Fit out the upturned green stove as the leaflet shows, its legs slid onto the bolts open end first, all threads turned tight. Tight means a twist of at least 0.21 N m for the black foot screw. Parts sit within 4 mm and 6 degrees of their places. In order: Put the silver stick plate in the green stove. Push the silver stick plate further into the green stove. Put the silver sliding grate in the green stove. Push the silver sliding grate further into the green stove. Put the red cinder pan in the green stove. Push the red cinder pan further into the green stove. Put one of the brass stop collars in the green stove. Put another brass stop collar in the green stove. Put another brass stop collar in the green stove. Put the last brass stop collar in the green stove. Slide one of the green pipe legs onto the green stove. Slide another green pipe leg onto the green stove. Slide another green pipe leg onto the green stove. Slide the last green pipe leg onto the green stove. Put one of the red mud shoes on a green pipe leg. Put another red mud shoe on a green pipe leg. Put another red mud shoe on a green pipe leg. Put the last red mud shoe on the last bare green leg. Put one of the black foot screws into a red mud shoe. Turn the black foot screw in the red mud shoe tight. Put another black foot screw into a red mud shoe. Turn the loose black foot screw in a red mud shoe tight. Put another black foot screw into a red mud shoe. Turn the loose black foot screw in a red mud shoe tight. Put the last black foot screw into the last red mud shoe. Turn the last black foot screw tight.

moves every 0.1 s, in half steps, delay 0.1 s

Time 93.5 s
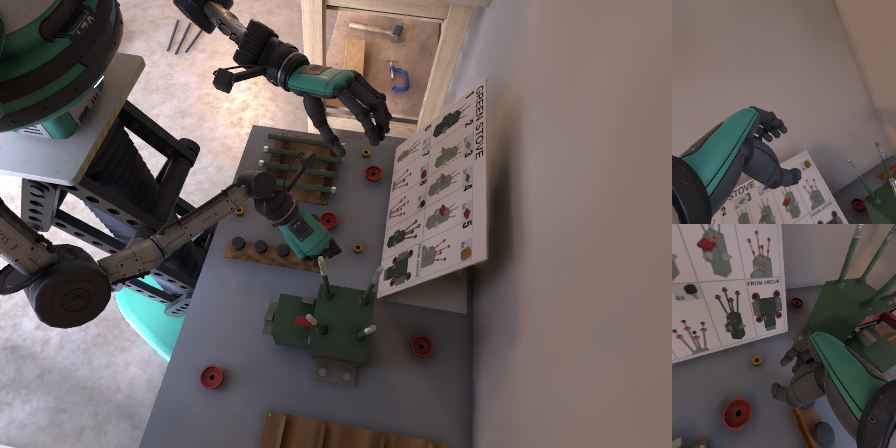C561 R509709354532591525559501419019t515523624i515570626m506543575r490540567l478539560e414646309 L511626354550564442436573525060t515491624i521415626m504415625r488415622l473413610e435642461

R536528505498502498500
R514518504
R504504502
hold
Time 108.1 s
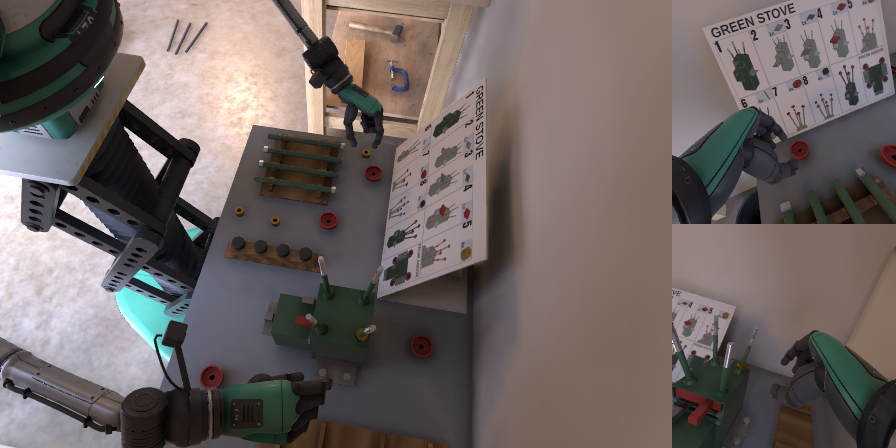C561 R495665275555575536583447484020t515523624i515571625m507543574r490540566l479539560e372643293 L523702419501590457402511519014t516474623i516432624m506457574r490460566l479461559e444614488

R482504489493488480500 L513520540502498514500t501479494i502520494m500500497r500500497l500500498
R482504491491486480500 L513522538502498512500t499502501i499499501m500500501r500500501l500500501
R480504487489484478500 L511530530502498510500i499492502l500500501
R475504483489482474500 L506542516502498508500t499514503m500500502
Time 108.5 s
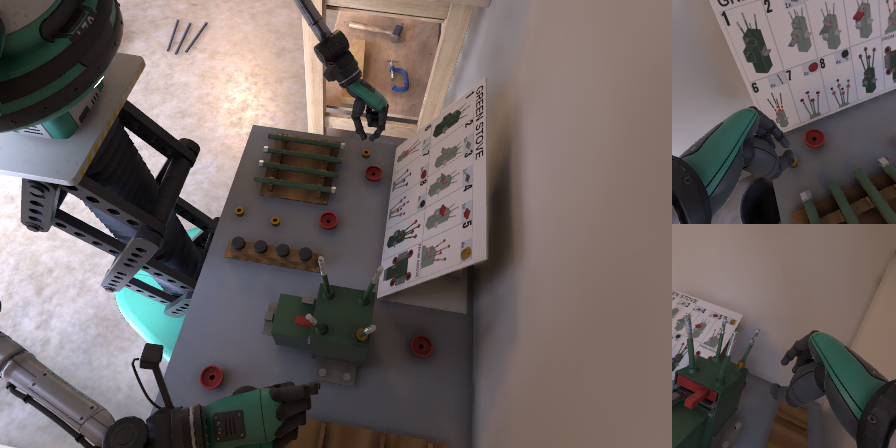C561 R491665273562569537575434496020t515523624i515571625m507543574r490540566l479539560e373645298 L525707428494591459402502517010t515471624i515435625m506457574r490460566l478461559e455605484

R482504489493488480500 L502532506
L498514500502500502500
R498500500498498498500
hold
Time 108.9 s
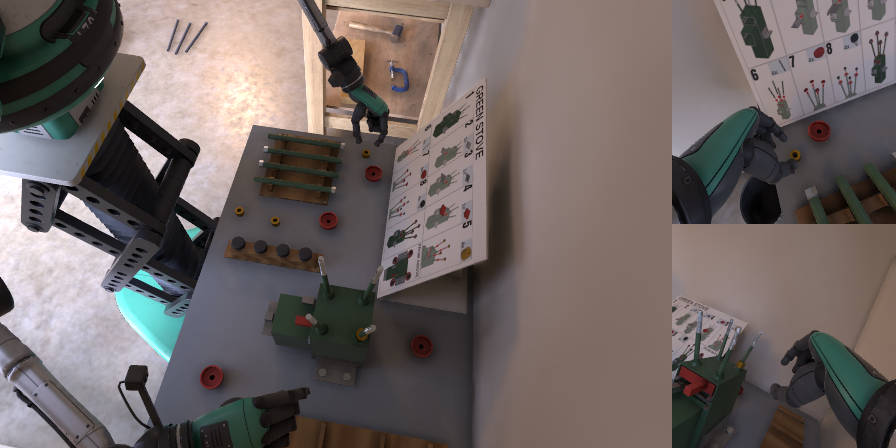C561 R489666271567564539568427503020t515523624i515571625m507543574r490540566l479539560e375646299 L526711428493591459401500517017t515476624i515430625m506457574r490460566l479461559e458606481

hold
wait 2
L500502502
L498506502
L498508500
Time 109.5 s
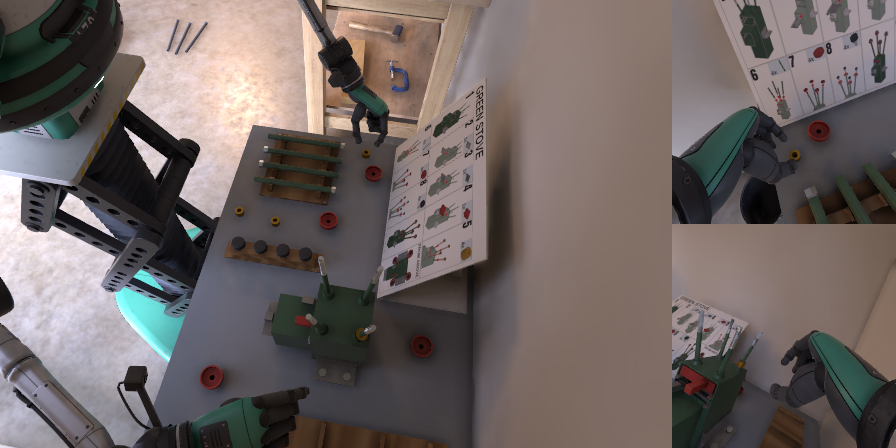C561 R489666271566564539568427503020t515523624i515571625m507543574r490540566l479539560e375646299 L526712429493591459401500517017t515476624i515430625m506457574r490460566l479461559e458606481

L498510498
L498512498502500500500
L498512500
L498510500
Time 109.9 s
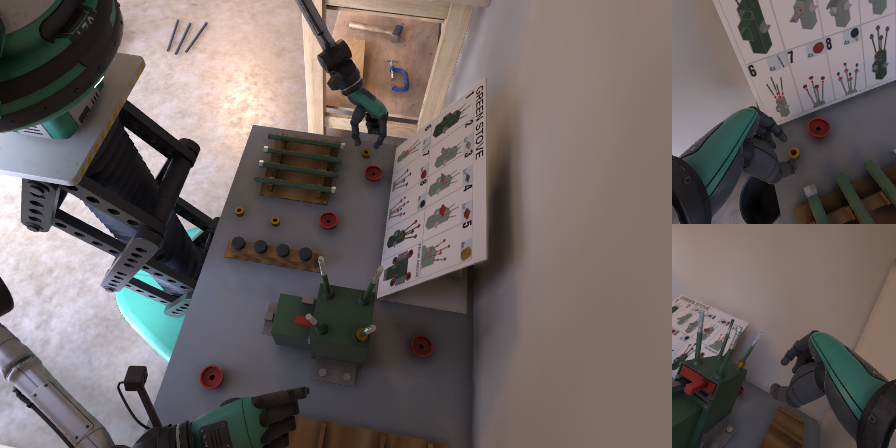C561 R489666271566564539568427503020t515523624i515571625m507543574r490540566l479539560e375646299 L525715429493591460401500517017t515476624i515430625m506457574r490460566l479461559e457608480

L498510500
L500510498
L500510498
L498510496
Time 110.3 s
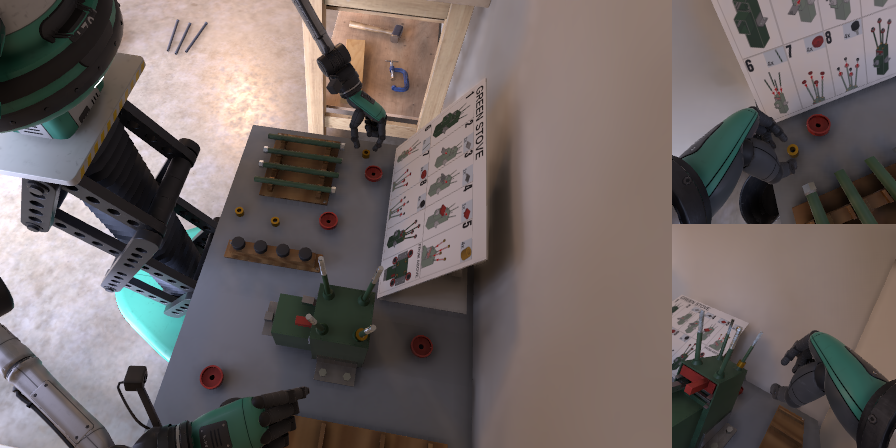C561 R489666271566564539568427503020t515523624i515571625m507543574r490540566l479539560e375646299 L525717428493591460401500517017t515476624i515430625m506457574r490460566l479461559e458610479

L498512496
L500512496
L500510496
L500508496
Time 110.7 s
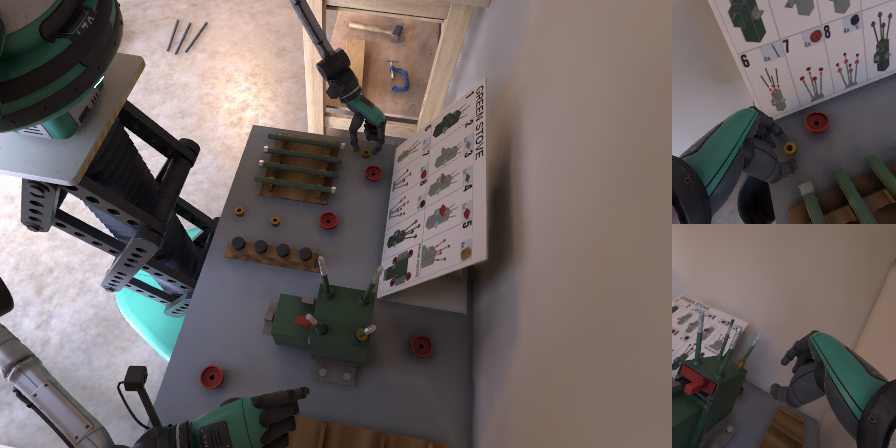C561 R489666271566564539568427503020t515523624i515571625m507543574r490540566l479539560e375646299 L525719427493591460401500517017t515476624i515430625m506457574r490460566l479461559e458612477

L500504498
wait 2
Li500501500
Lt500495500i500505500
hold
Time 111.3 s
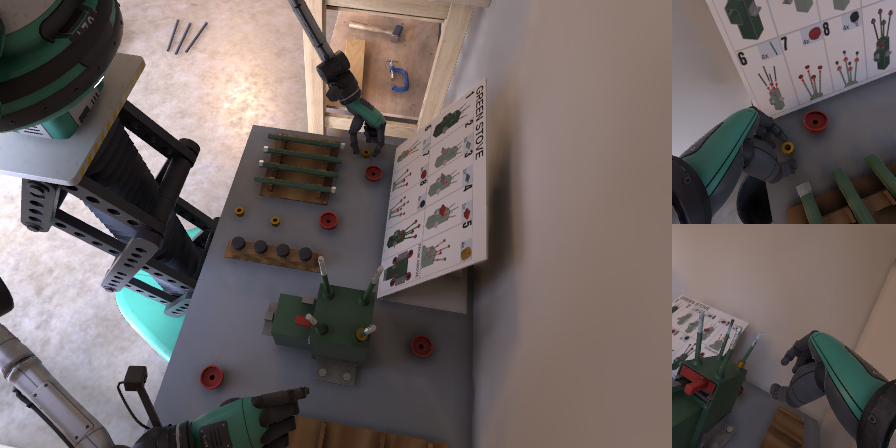C561 R489666271566564539568427503020t515523624i515571625m507543574r490540566l479539560e375646299 L525720427493591460401500517017t515476624i515431625m506457574r490460566l479461559e458612477

Li500505500
Lt500496500i500505500
Lt500496500i500505500
Li501506500
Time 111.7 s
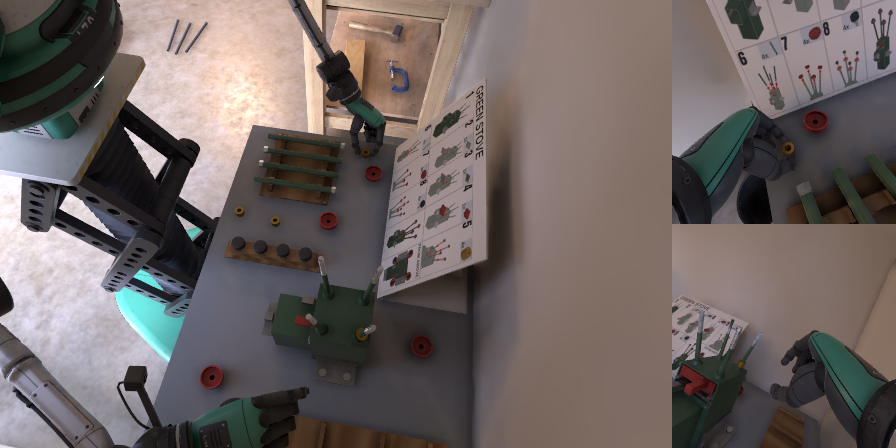C561 R489666271566564539568427503020t515523624i515571625m507543574r490540566l479539560e375646299 L525720427493591460401500517009t515471624i515437626m506457574r490460566l479461559e458612477

Lt500501500i500502500
Lt500496499i501506498r500500499
Lt500490497i501510496m500500497r500500497l500500497
Lt501488497i502510497l501500497
